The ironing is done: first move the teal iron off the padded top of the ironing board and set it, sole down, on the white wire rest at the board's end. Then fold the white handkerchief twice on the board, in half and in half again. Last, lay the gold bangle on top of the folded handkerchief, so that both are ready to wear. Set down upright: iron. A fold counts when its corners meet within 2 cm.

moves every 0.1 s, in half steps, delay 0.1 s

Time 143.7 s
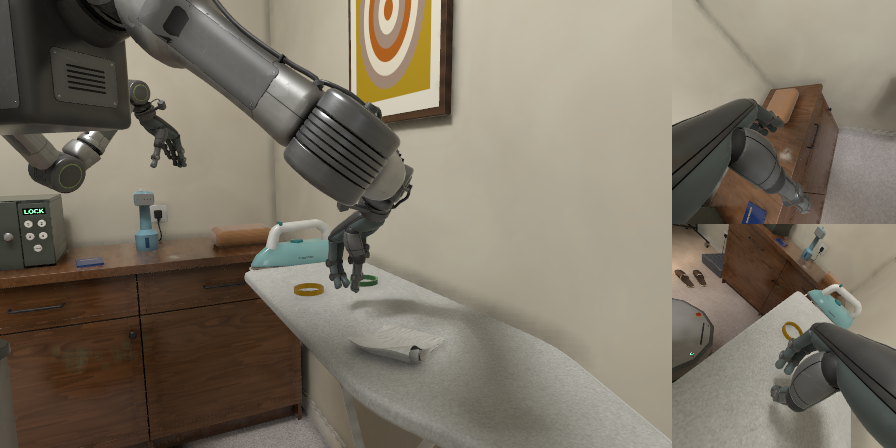C508 R502564478502600497445504583027t518533648i528578649m508578649r488548579l474547570e498497378 L358502626500600500464500407114t518513647i525376648m505376649r485375645l467377622e307505555

R428492615503516499500
R426492614503516499500
R427492612503516502500
R429496609503514502500
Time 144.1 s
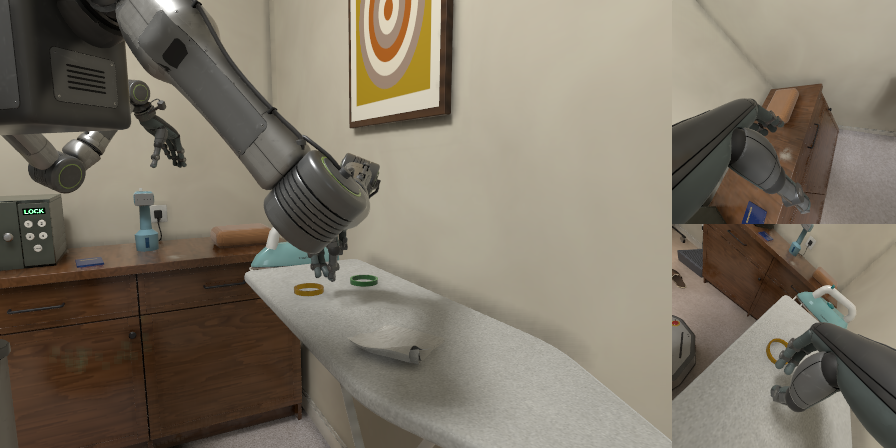C508 R490563497501600498453503588027t518533648i528578649m508578649r488548579l474547570e490514393 L358502626500600500464500407114t518513647i525376648m505376649r485375645l467377622e307505555

R437506602502512501500
R444518592503508499500
R455526576
R466528559
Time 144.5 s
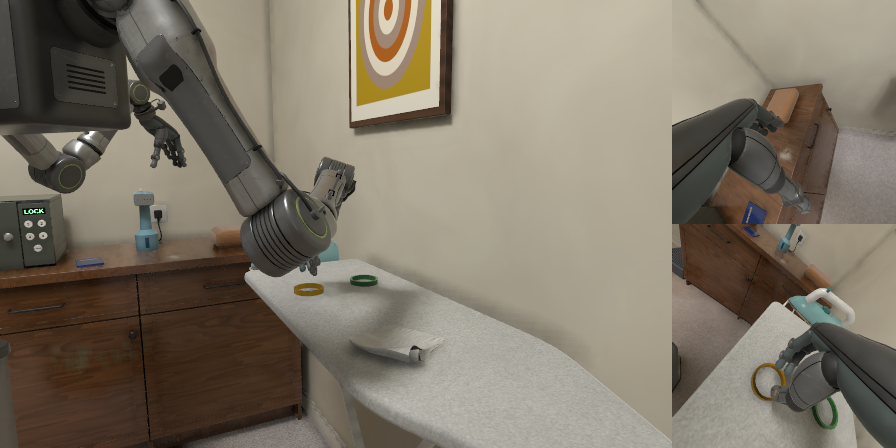C508 R480565514500600499459501591027t518533648i528578649m508578649r488548579l474547570e478527410 L358502626500600500464500407114t518513647i525376648m505376649r485375645l467377622e307506555

R479520537
R487510518
hold
hold
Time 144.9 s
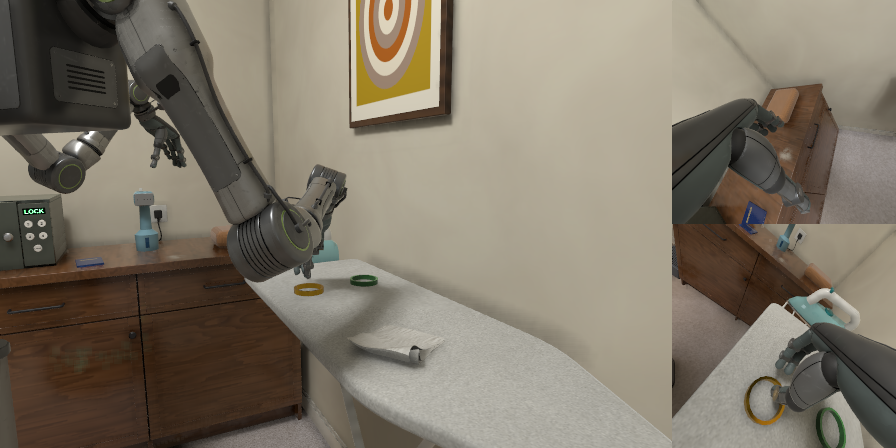C508 R477569520501600499459501591027t518533648i528578649m508578649r488548579l474547570e471532418 L358502626500600500464500407114t518513647i525376648m505376649r485375645l467377622e307506555

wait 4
R501500498
hold
hold
hold
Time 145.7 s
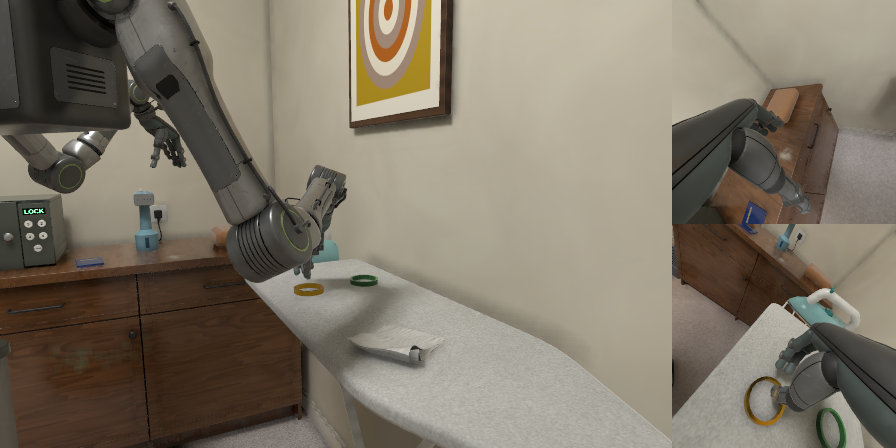C508 R477569520501600499459501591027t518533648i528578649m508578649r488548579l474547570e471532418 L358502626500600500464500407114t518513647i525376648m505376649r485375645l467377622e307506555

R499514497
R499530497500502500500
R501542496
R499540497
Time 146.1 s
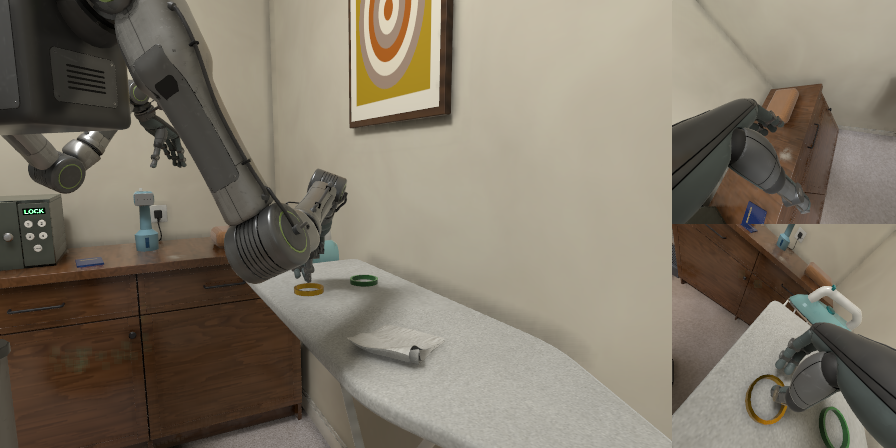C508 R477572520500600499459501591027t518533648i528578649m508578649r488548579l474547570e470532418 L358502626500600500464500407114t518513647i525376648m505376649r485375645l467377622e307506555

R499526497
hold
hold
hold
